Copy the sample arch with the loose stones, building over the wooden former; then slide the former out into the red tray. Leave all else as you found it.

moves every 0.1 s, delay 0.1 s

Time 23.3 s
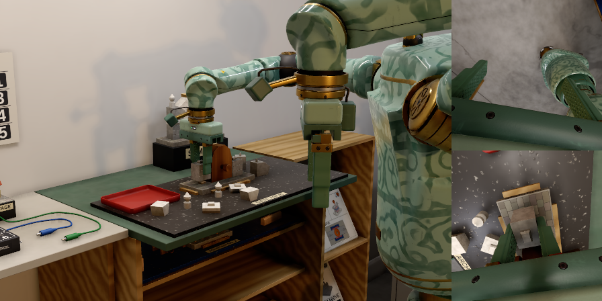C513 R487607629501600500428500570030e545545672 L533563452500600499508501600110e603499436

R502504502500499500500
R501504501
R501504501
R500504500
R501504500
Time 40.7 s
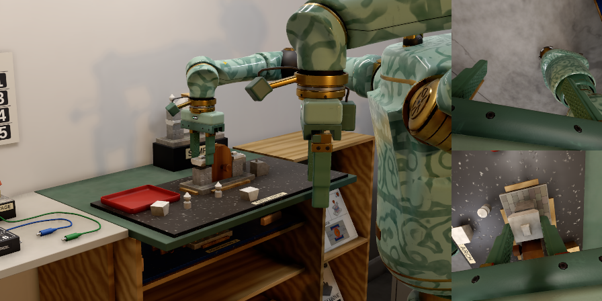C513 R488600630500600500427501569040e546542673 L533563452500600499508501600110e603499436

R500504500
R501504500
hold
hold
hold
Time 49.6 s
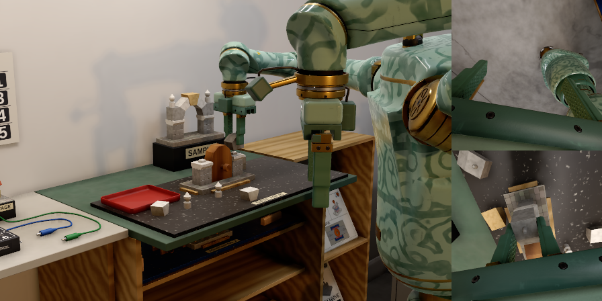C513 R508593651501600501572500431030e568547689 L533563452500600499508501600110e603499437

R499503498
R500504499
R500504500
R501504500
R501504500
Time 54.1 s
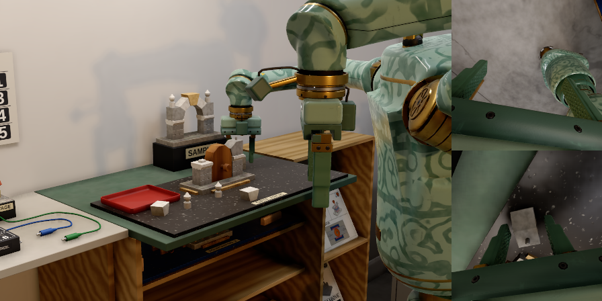C513 R513614681500600500600500507051e583549694 L533563452500600499508501600110e603499436

hold
hold
R501499500500500500472
hold
hold
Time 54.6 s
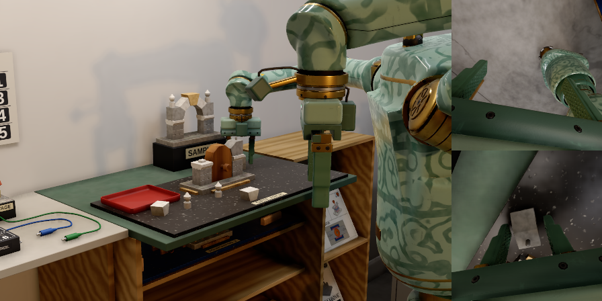C513 R513614681500600500600500507049e583549694 L533563452500600499508501600110e603499436

hold
hold
R500500500500500500491
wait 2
R500487500
R501473500
R501457500
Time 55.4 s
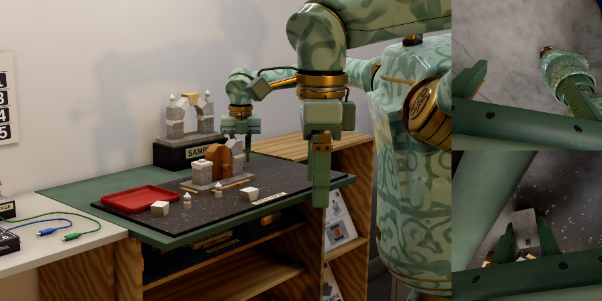C513 R513611681500600500600500507029e583548694 L533563452500600499508501600110e603499436

R500447498
R496442491500504499500
R491446481500509499500
R483462465500516500500
R476479451500522500500
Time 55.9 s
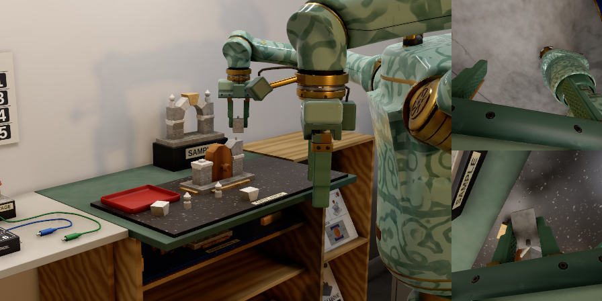C513 R510585676500600500600500498029e581542694 L533563452500600499508501600110e603499436

R472492444500525500500
R472498443499526500500
R473501444499525500500
R474501446499524501500
R476503451499522501500
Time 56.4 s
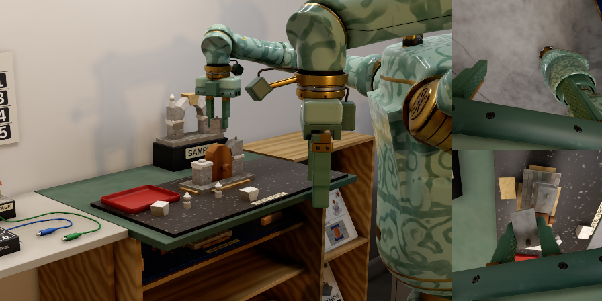C513 R496582647501600501589499455029e559541684 L533563452500600499508501600110e603499436

R479507457499520501500
R484513467500515501500
R488519477500511501500
R493520488499506500500
R498518495499503500500
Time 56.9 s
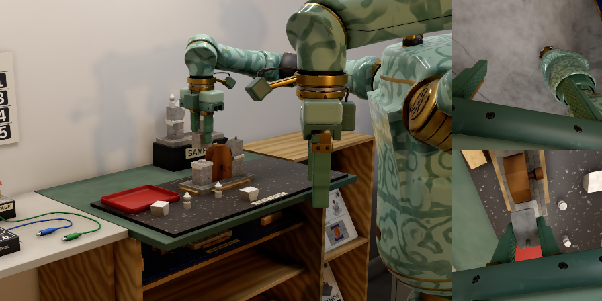C513 R487588629500600501573500431029e544546672 L533563452500600499508501600110e603499436

R500510498
hold
hold
R501500500
R501502501
R502503502
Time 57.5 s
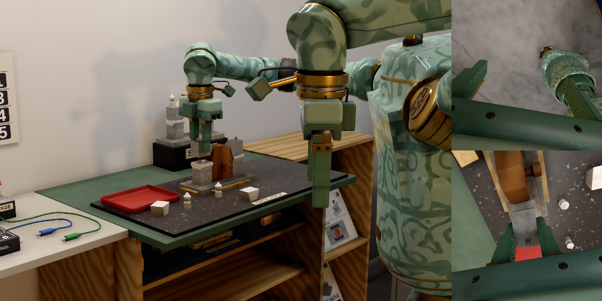C513 R487592629500600500572500430029e544549671 L533563452500600499508501600110e603499436

R502503503501499500500
R502503503
R501504502
R501505501
R501505500
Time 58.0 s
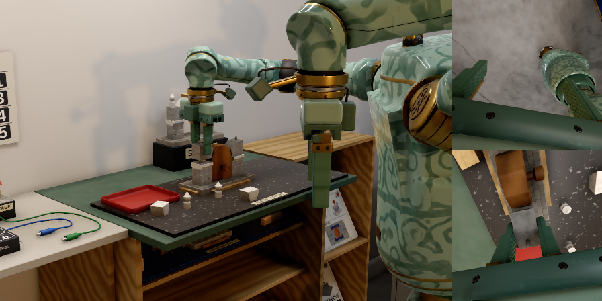C513 R487594630500600501572500431029e545550672 L533563452500600499508501600110e603499436

R501504500
R500504500
R500503500
hold
R500499500
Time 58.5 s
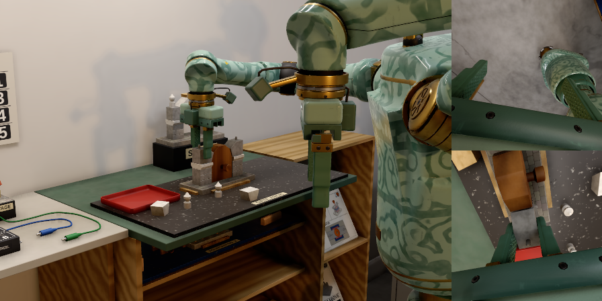C513 R487596630500600501572500431029e545551672 L533563452500600499508501600110e603499436

hold
hold
hold
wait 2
R501500500500500500517
hold
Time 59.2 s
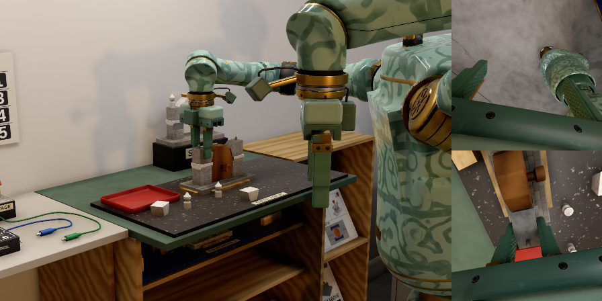C513 R487596630500600501572500431029e545551672 L533563452500600499508501600110e603499436

hold
hold
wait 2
R501485500
R500471498500499500500
R496462488500496500500
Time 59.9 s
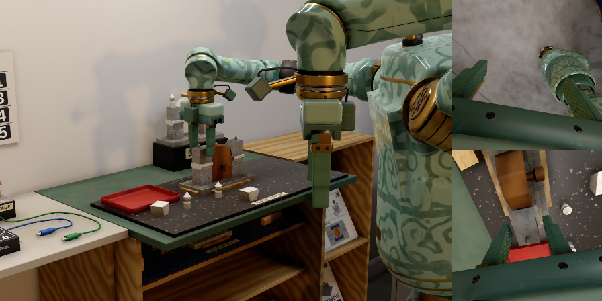C513 R487593630500600501572501431046e545550672 L533563452500600499508501600110e603499436

R491464476499493499500
R484484461500490499500
R479509452500487500500
R477524447500485500500
R478527448499485501500
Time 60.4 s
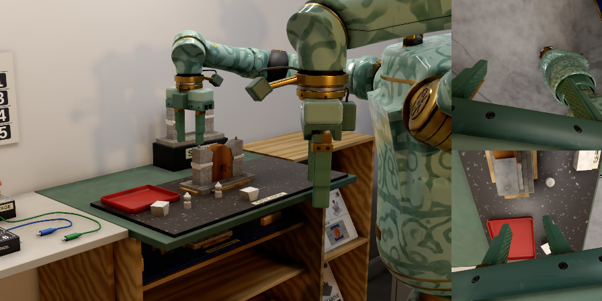C513 R480585613501600501583499444046e535543660 L533563452500600499508501600110e603499436

R479525450499487501500
R481523454499488501500
R483521460500489501500
R486519465500490501500
R488516471499492501500
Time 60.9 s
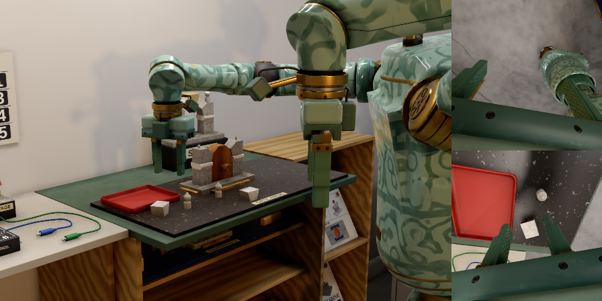C513 R470597589501600500593499464046e525548636 L533563452500600499508501600110e603499436

R491512478499494501500
R495507487500496501500
hold
hold
hold
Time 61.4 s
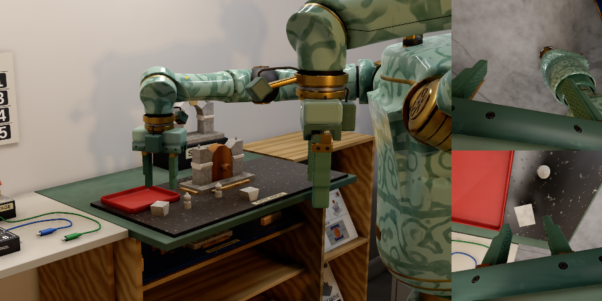C513 R466601581500600500596500472046e524550625 L533563452500600499508501600110e603499436

hold
R500512500500500500497
R499523500
R499527500500501500500
R499524499
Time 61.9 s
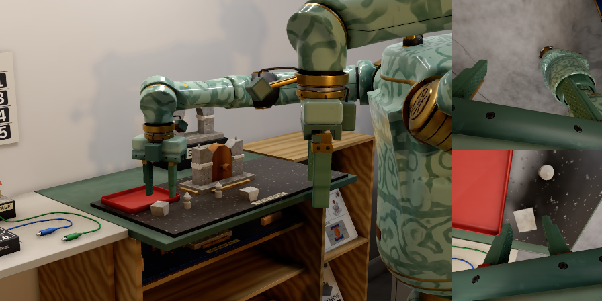C513 R466606581501600500596499472043e524552624 L533563452500600499508501600110e603499436

R499519500
R500514500
R500506500
R501502500
hold
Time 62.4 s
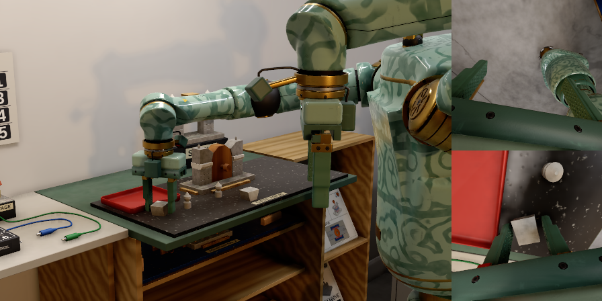C513 R466615581500600500596500471043e524557623 L533563452500600499508501600110e603499436

hold
R500499500500500500479
hold
hold
hold
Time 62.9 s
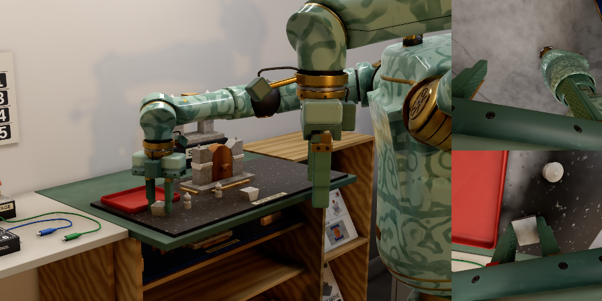C513 R466615581500600500596500471029e524557623 L533563452500600499508501600110e603499436

hold
R500500500500500500492
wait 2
R501488500
R501476501
R502462503
R504455507502502499500
R509453519506505497500
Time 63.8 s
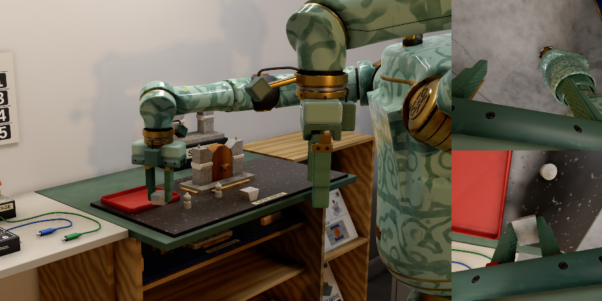C513 R466607581500600500596500471029e524553625 L533563452500600499508501600110e603499436

R515458532510508496500
R521468545513510494500
R525477552515512493500
R527482555516513491500
R528483555517514490500
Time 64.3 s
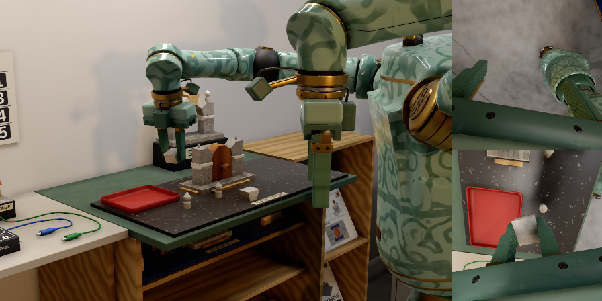C513 R474588599508598517590500457029e526538635 L533563452500600499508501600110e603499436

R527484553516513490500
R525485550514512490500e511473514
R523489545513511491500e509477510
R521494540511511491500e508485509
R517503531509508493500e505495508
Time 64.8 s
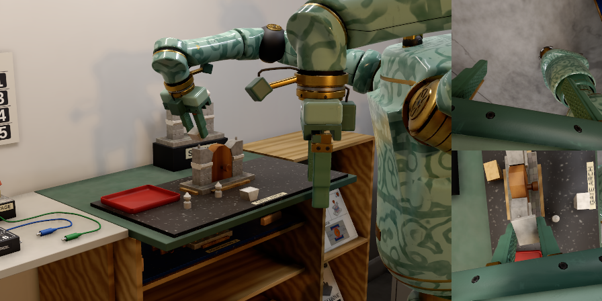C513 R487580625529588537579500438029e531525644 L533563452500600499508501600110e603499437

R512511523506506495500
R508516513504503496500
R503516507
R501509502
hold
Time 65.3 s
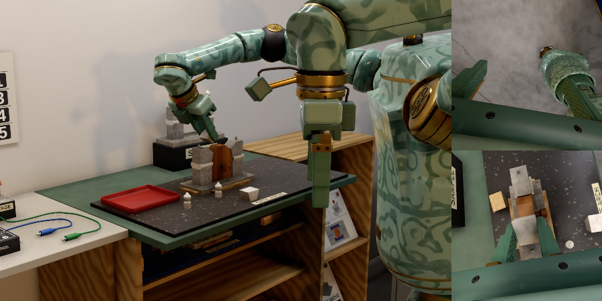C513 R492586636541581543573499432029e532526647 L533563452500600499508501600110e602499436

hold
hold
R500500500500501500500
R501502501
R502504502
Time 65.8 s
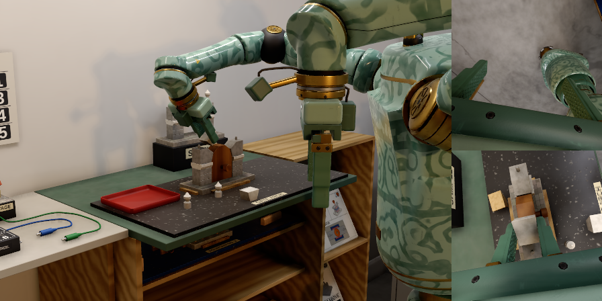C513 R492586636540581543573500432029e532527648 L533563452500600499508501600110e602499436

R502505502501500500500
R501505501501501500500
R501505500
R501504500
R501504501
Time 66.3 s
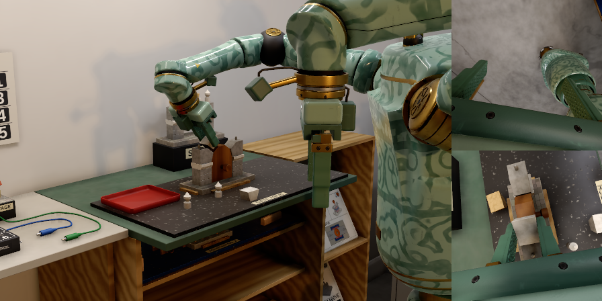C513 R493589636541580543572500430029e531529648 L533563452500600499508501600110e602499436

R500503501
R500502500
hold
hold
hold
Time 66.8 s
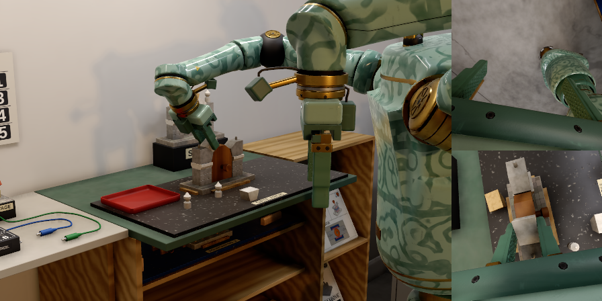C513 R493591636541581543572500430029e531530648 L533563452500600499508501600110e602499436

R501499500500500500521
hold
hold
hold
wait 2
R495489494
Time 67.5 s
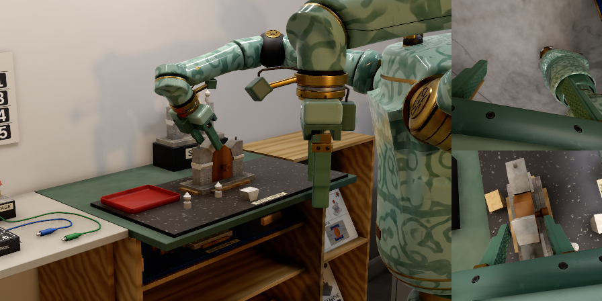C513 R493591636541581543572500430050e531530649 L533563452500600499508501600110e602499436

R489478488499497500500
R488474483498487502500
R492478482496477503500
R497487485495470503500
R501495488494467503500
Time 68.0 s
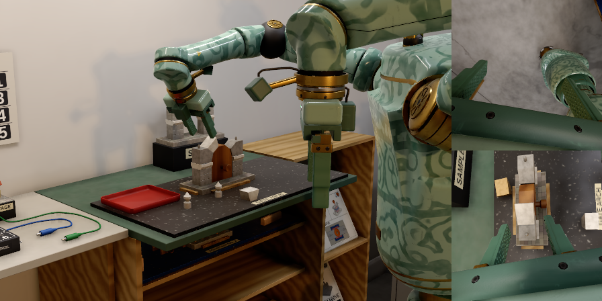C513 R488581629529583547586500448050e531524644 L533563452500600499508501600110e602499436

R504502490494466503500
R506504491493467502500
R508507492493467501500
R509508492493467500500
R509509492493467499500
